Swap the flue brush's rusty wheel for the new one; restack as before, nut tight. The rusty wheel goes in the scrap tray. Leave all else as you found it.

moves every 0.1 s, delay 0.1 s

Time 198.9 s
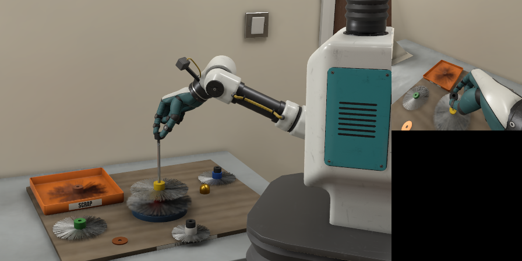C517 R481614630456585470444500583010t515528625i515561626m506545563r490543556l478542551e587603597

hold
hold
R500495500
R499493500
R500496500
R500500499
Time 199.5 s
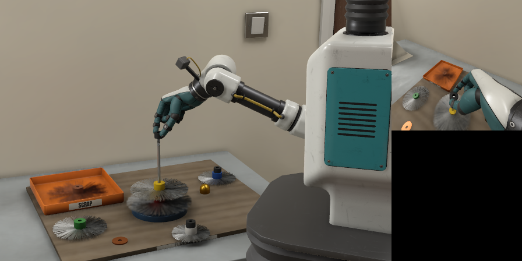C517 R481613630456585470444500583010t515528625i515561626m506545563r490542556l478542551e587603597

R500502499
R500502499
R500502499
hold
hold
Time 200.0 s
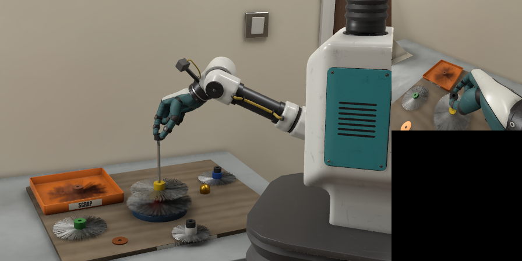C517 R481614630456585470444500583010t515528625i515561626m506545563r490543556l478542551e587604597

hold
R500507498
R500518498
R500530499
R500537499
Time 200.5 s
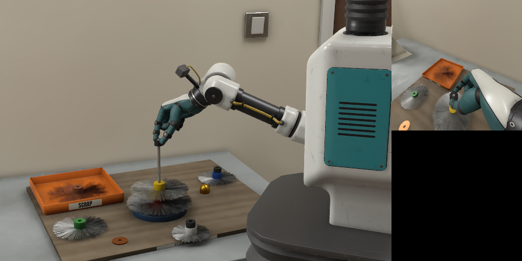C517 R481620630456585470444500583010t515528625i515561626m506545563r490543556l478542551e587605595

R501541499
R501540498
R500534499
R500527499
R500518499
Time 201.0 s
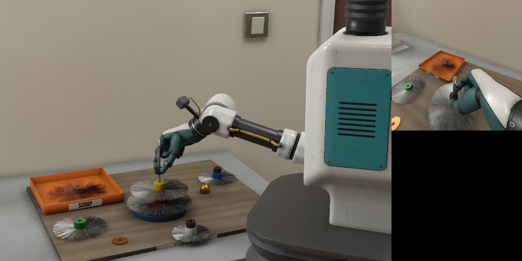C517 R481639630457585470444500583010t515528625i515561626m506545563r490543556l478542551e587613587

R500511499
R500504499
hold
hold
Rt501507498i501493498
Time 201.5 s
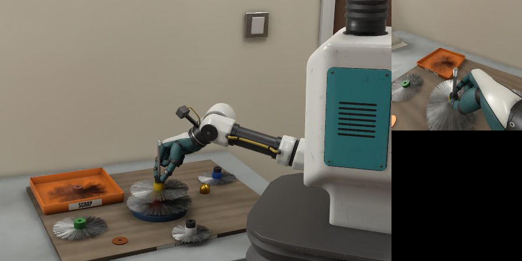C517 R481644631456585470444500583010t515528625i515561626m506545563r490542556l478542551e586615584

Rt500502499i500497499
R500497499t500499500i500501500
R501494499t500497500i500503500
R501485499t500495500i499505500
R500474498t500487500i499517499m500498503r500500503l500498504
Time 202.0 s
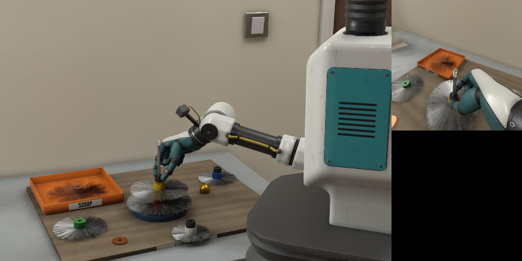C517 R481643630456585470444500583014t515526624i515563626m506545563r490542556l478542551e586615585

R500460499t500492500i500513499m500497505r500499504l500499503
R500450499m500499507r500498507l501498506
R500446499m500500506l500500503
R500449498m500501506r500501503l500500503
R498458497r500500502l500500502
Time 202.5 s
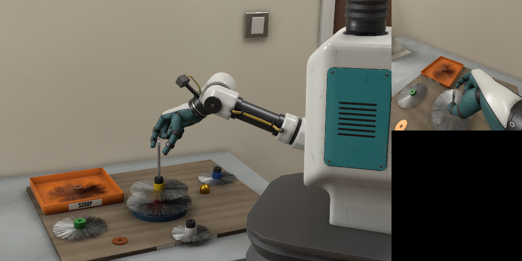C517 R481622630456585471444500583028t515517624i515577625m506543571r490541563l478540557e587608593

R495470496r500500502
R487487492i500499500m500500501
R478502487r500499501l501500501
R467514480
R460520476
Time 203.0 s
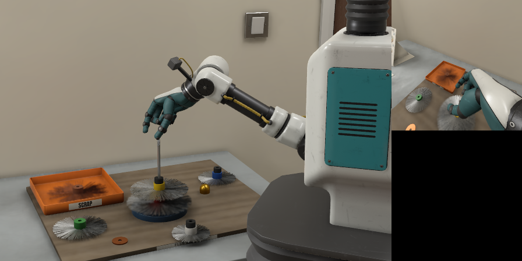C517 R475614627456585470444500583028t515517624i515576625m506543574r490540566l479540559e579608593

R457524473
R457525474
R459526475
R462529476
R464533477
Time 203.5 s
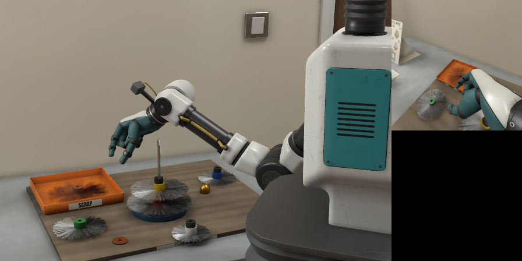C517 R453627615457585470444501583028t515517624i515576625m506543574r490540566l479540559e553618571

R466536479
R468540480
R471542482
R476540484
R480535487
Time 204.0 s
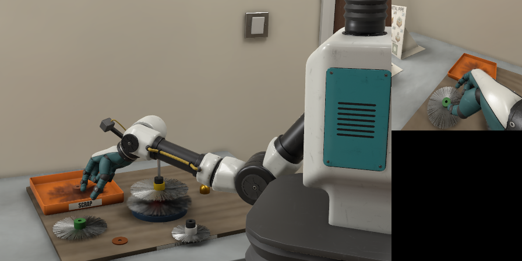C517 R437647605457585470444501583028t515517624i515576625m506543574r490540566l479540559e540617557

R488526492
R495517496
R500508499
hold
R501499499
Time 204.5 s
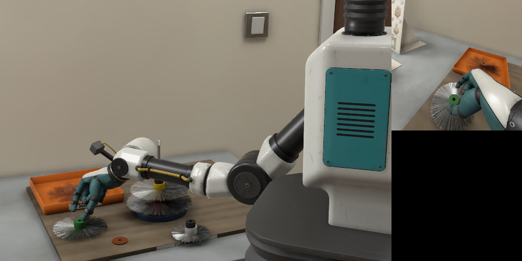C517 R432658603456585470444500583028t515517624i515576625m506543574r490540566l479540559e536615554

hold
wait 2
R501505498t500505500i500496500
R502512498
R502514497t500505500i500496500
R502510498t500505500i500496500
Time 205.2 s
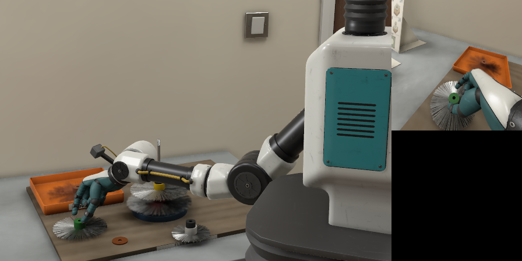C517 R432661602457585470444500583023t515520625i515573625m506543574r490540566l479540559e536615554

Rt500504500i500496500
Rt500505500i500496500
R501499499t500505500i500496500
Rt500505500i500496500
Rt500502500i500501500
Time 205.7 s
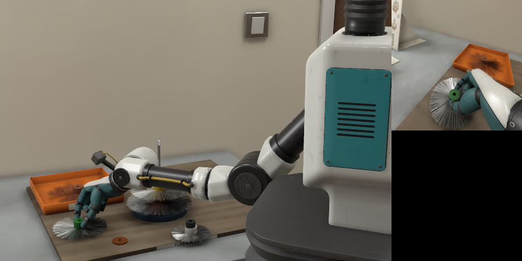C517 R433664602456585470444500583015t515526625i515568625m506543574r490540566l479540559e536615554

Rt500504499i500496499
Rt500508498i501492498m500500497r500500498l500500498
Rt500510497i501490498r500500497
Rt500509498i501491498m500500497r500500497l501500497
R501492499t499504499i500496499m500500497r500500497
R501482499m500500497r500500497l500500498
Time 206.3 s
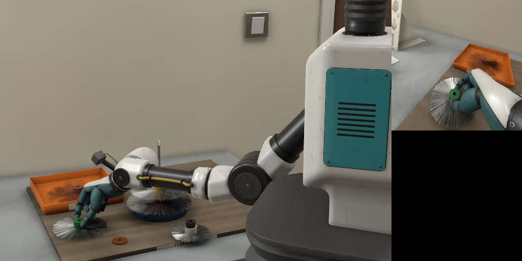C517 R433664602456585470444500583012t516528624i515567625m507544571r490540563l479540557e536615554

R505469502m500500497r500501498
R513459506l500501499
R520454510t501506499i501494499
R525452514r500501499l500501499
R527452515t501508498i501492498m500501498r500501498l500500498
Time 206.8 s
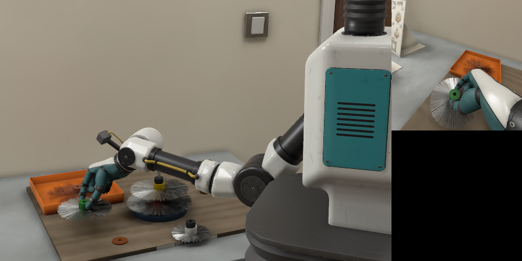C517 R437650605456585471444500583013t515528624i515567625m507544567r490541560l479540555e540618556

R528453515t501509498l500501498
R527452515i501491498m500500497r499501498l500501498
R527452515t501510498i502490498m500500498r499501498
R528453515m500501498l500500499
R529455515r500501498l500500499
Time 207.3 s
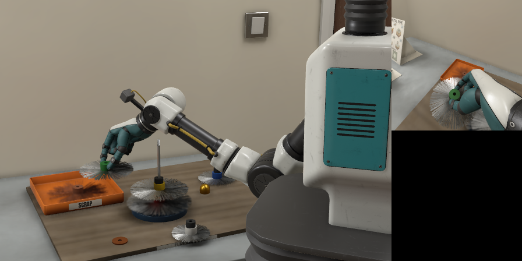C517 R451626613456585471444500583012t515528624i515567625m507544564r490542558l478542552e549618567

R531457517
R534461519
R538471521
R541483523
R538496521
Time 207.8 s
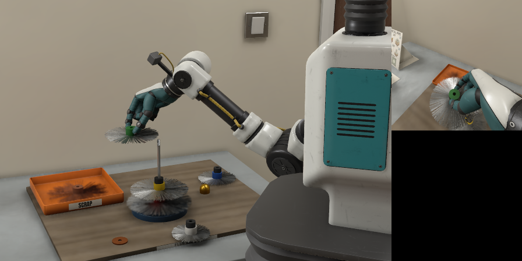C517 R467608622456585471444500583013t515528625i516567625m507545563r490543556l478542551e563612585

R532504517
R522510511
R511512505t501508498i501492498
R504510501t501505499i500495499r500500501
Rt501504499i500496499m500499502r500499502l501499502
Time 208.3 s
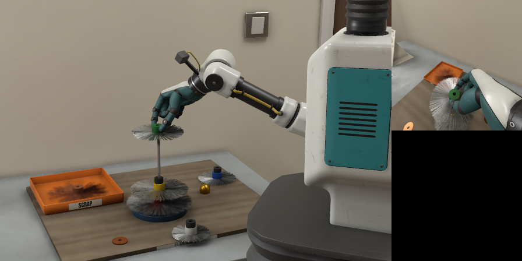C517 R481610630456585470444500583013t515528625i516567625m507545563r490543556l478542551e586602598

R500500499t500504499m500499503r500499503
Rm500499503l501499502
Rr500500502
hold
R500500498
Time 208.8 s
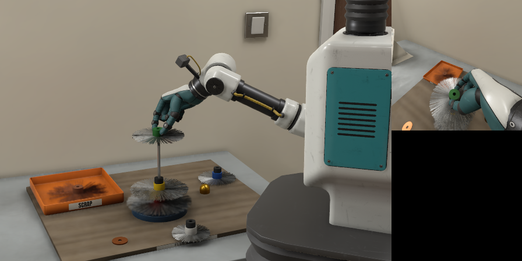C517 R481612630456585470444500583013t515527625i515567625m507544566r490542559l479540554e587603598

R500501498
R501502498
R501502498
R500503498t500506499i500495499m500500501l500500501
R500503498t501507498i501494498r500500499
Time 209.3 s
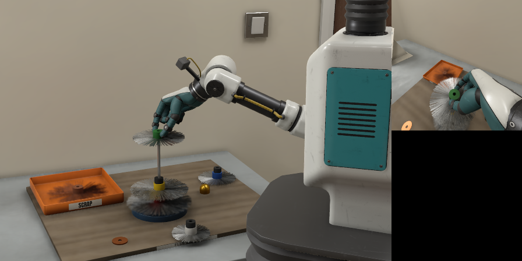C517 R481614630456585470444500583013t515527625i515567625m507544566r490542560l479540554e587603597

Rt501508498i501493498m500500499l500500499
Rt501509498i501492498m500501498r500501498l500501498
R500498499i501491498m500500497r500501498
Rt500510498i501490498m500501498r500501498l500501498
Rm500501498
R500504499r500500498
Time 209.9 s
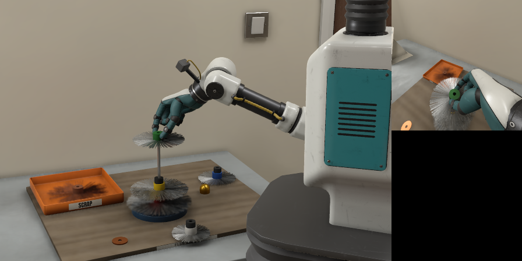C517 R481615630456585470444500583013t515528624i515567625m507544564r490543557l478541552e587604597

R500515499
R500530499
R500541499
R500544499
R500539499
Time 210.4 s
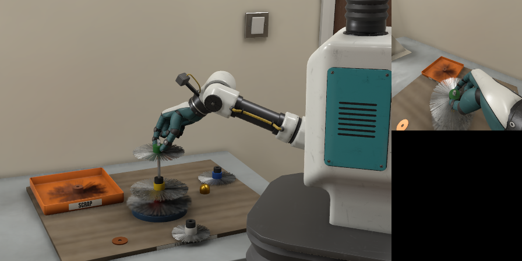C517 R481626630457585470444500583013t515528625i515567625m507545563r490543556l478542551e587609592

R501529499
R501520498t501507498i501494499
R500511499t501504499i501497499m500499501r500500501l501500501
Ri501496499m500499503r500499503l501499502
R500499499t500504499m500499503
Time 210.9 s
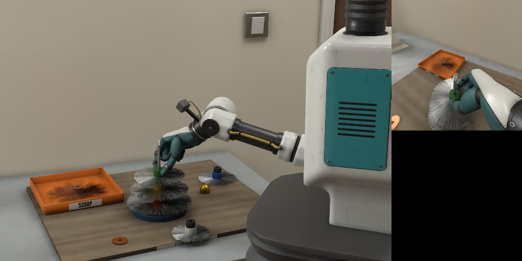C517 R481640630456585470444500583013t515528625i515567625m507545563r490543556l478542551e587614586

Rm500499503r500499502l500499502
hold
Rt499503499i500497499
Rt500501500i500499500m500500499
R500497499t500499500i500501500m500501499r500500499l500500499
Rt500497500i500503500
R500495499t500495500i500505500
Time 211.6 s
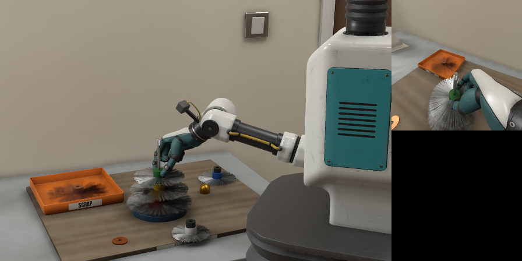C517 R481640630456585470444500583014t516527625i515568625m507544566r490541559l478540554e587614586

R502489500t500493500i500506500m500499504r500500502l501500502
R505482502i500504500m500499505r500498503l500500503
R515481509m500500506r500499506l500500503
R526485517l500500503
R533493527500501501500m499500503
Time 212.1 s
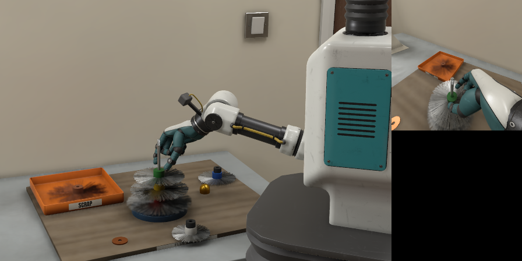C517 R484635632456585470444500583025t515519625i515574625m507543571r490540562l478540556e590610590

R535499536500502501500r500500502l500500502
R533507542500503500500
R530512544500504500500l501499502
R527515545500505500500
R527515546501505500500
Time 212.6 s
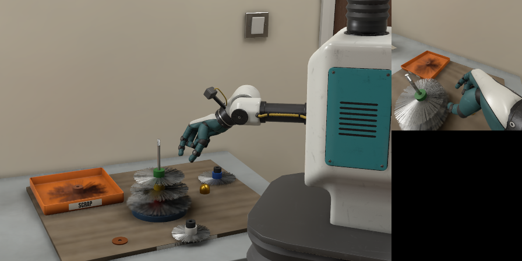C517 R500637650455585472447500585025t515519625i515574625m506543574r490540566l478540559e605591602

R526516545501505500500
R527516545501505500500
R527516545500505499500
R526515544500505499500
R523514539500504500500
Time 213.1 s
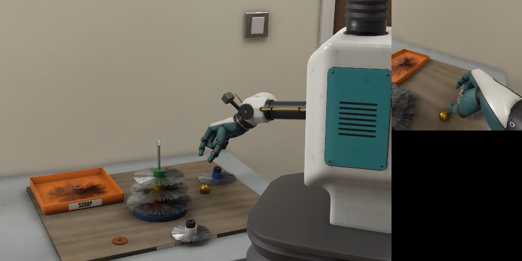C517 R514645674453585476455500589025t515519625i515574625m506543574r490540566l479539560e601590604

R519514532501504500500
R512514519
R506514507
R503508501
hold
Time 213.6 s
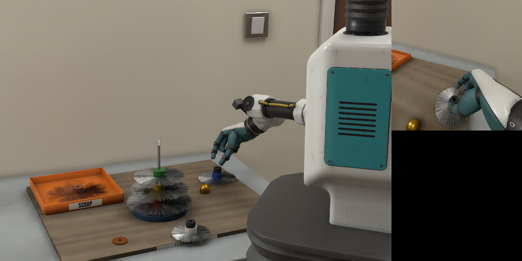C517 R521654689451585478459500591025t515519625i515574625m506543574r490540566l479539560e587593605

hold
hold
hold
R500497497
hold
R501496497
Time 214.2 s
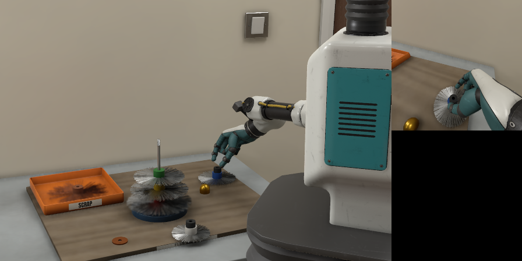C517 R522655689452585479459500591025t515519625i515574625m506543574r490540566l479539560e586593605

hold
R501497497
hold
hold
R500505498t500506500i500496500
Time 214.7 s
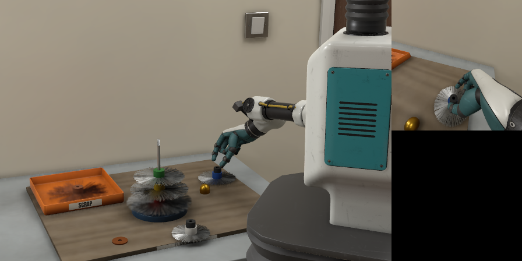C517 R522654689451585479459500591025t515519625i515574625m506543574r490540566l479539560e587593605

R500512497
R500514497i500496500
R500510497t500505500i500496500
R500504497i499496500
Rt499504500i499496500
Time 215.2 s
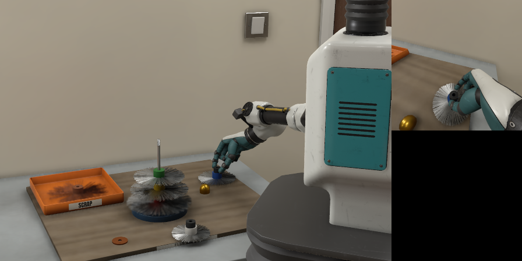C517 R522660689451585479459500591015t516526625i516569625m506543574r490540566l479539560e582594604

Rt500505500i500496500
Ri500495500
Rt500505500i500495500
Rt500502499i500498499
Rt500506498i501494498m500500499r500500499l500500499
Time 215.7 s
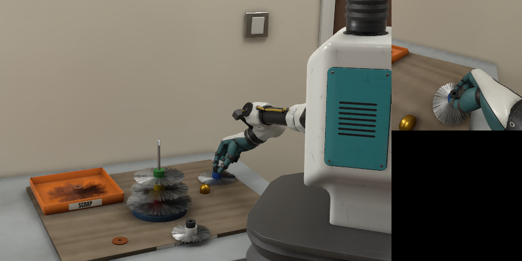C517 R522660688451585479459500591009t515531625i515565626m506543574r490540566l479539560e581594604

Rt500509497i501492497m500500497r500500497l500500497
Ri501492498l501500497
R500491497m500500497r500500497
R500479497m500500497r500500497l501500498
R495464495m500500497l500500498
